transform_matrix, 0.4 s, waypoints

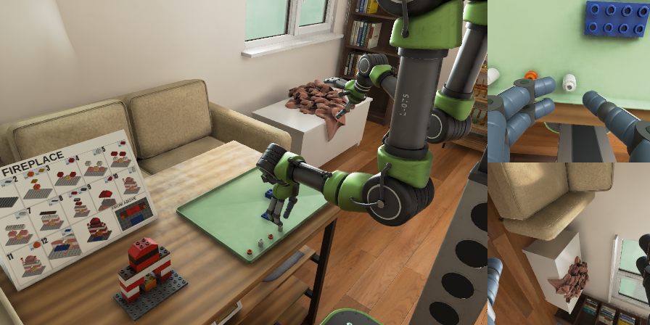R 538 -410 269, 83 -23 -50, 51 -4 86, 126, tips 0 -75 146, 12 74 147, -12 74 147. L 359 118 57, 0 1 -100, 1 -100 -1, 26, tips 0 22 145, 12 -21 146, -12 -21 147. Base. Camera -146 858 751, 58 -64 -50, -72 -69 4
right matrix: 0.217 0.506 0.835 0.538 0.973 -0.042 -0.228 -0.410 -0.080 0.861 -0.501 0.269; gripper: 0.126; thumb: 0.000 -0.075 0.146; index: 0.012 0.074 0.147; middle: -0.012 0.074 0.147
left matrix: 1.000 0.012 0.005 0.359 0.012 -1.000 0.009 0.118 0.005 -0.009 -1.000 0.057; gripper: 0.026; thumb: 0.000 0.022 0.145; index: 0.012 -0.021 0.146; middle: -0.012 -0.021 0.147
base: 0.000 0.000 0.000

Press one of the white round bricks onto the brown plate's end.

right matrix: 0.217 0.509 0.833 0.539 0.973 -0.046 -0.226 -0.410 -0.077 0.860 -0.505 0.269
left matrix: 1.000 0.014 0.006 0.359 0.014 -1.000 0.002 0.117 0.006 -0.002 -1.000 0.056; middle: -0.012 -0.021 0.146
base: 0.001 -0.001 0.000
